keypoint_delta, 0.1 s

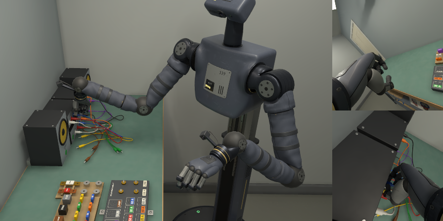R -438 815 1393, -24 94 -24, 4 25 97, 0, tips 15 36 105, 19 57 108, 6 45 63, -10 43 56, -22 42 51. L 69 665 710, -44 82 -37, 62 58 53, 9, tips 18 -30 106, 18 -65 108, 7 -43 74, -10 -40 66, -21 -39 59. Base. Camera 929, 1 48 88, 100 -2 0

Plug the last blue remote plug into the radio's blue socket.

R490500500499500500499501500t506527480i506474479m500501499r500500500l501499500 L497500500500501501500501501t500500500i500500500m500500500r500500499l500500500 B500500500
